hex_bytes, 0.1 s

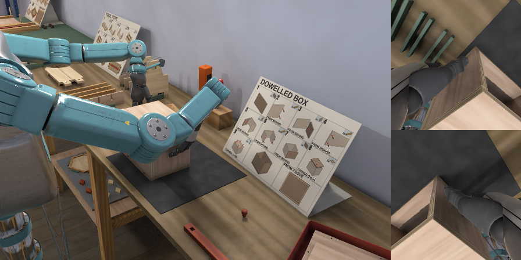R -63 582 1077, -70 33 64, 2 90 -44, 23, tips 69 88 87, 31 121 115, 6 130 121. L -164 583 1224, 37 33 -87, 41 -90 -17, 23, tips 68 -88 87, 31 -121 115, 6 -130 121. Base. Camera 739, 1 48 88, 100 -1 0

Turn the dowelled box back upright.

8047EA84C80881D80DC2480080080080080080080080080080681A848800800800C2E800800800800800800800800800800800800
